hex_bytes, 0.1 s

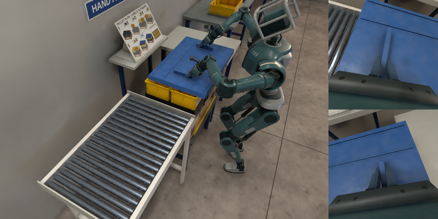R 290 922 1642, -56 76 32, 48 -1 88, 16. L 166 930 1254, -57 76 32, 48 -2 88, 16. Base. Camera 1923, 1 71 70, 100 -1 0

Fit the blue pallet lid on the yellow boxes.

83E7C58B1800800800FFF8437C4891800800800FEE800800800
